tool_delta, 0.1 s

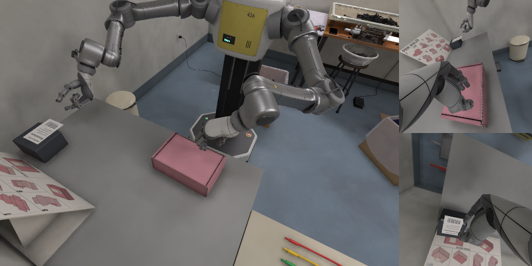R -499 542 623, -63 24 -74, 29 95 5, 14, tips 15 29 134, 16 72 135, 7 47 80, -11 43 72. L 77 540 453, 0 99 14, 100 0 -2, 32, tips 15 -27 135, 25 -75 136, 6 -75 135, -11 -75 132. Base. Camera 1484, 5 74 67, 100 -6 0

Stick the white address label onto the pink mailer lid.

R508525507512493487501t500500500i499501500m500500500r500500500 L500500500500500500499t500499499i500500500m500501500r500500500 B500500500
